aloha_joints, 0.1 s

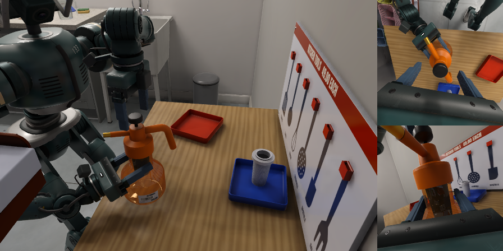R joints 42 57 -68 106 30 29 -148, 488 -99 125, 46 86 23, 88 -47 -2, 66. L joints 111 -13 -83 44 -76 106 -109, 486 -100 265, -1 -1 -100, -18 98 -1, 89. Torso joints 300. Base. Camera 880 -526 604, -42 72 -55, 87 49 -1
[1.939, -0.221, -1.445, 0.771, -1.330, 1.847, -1.909, 0.81, 0.741, 0.995, -1.184, 1.854, 0.527, 0.498, -2.577, 0.60, 0.300, 0.000, 0.000, 0.000]

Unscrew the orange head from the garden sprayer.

[1.939, -0.221, -1.445, 0.771, -1.330, 1.847, -1.908, 0.81, 0.748, 1.001, -1.193, 1.849, 0.515, 0.516, -2.569, 0.60, 0.300, 0.000, 0.000, 0.000]
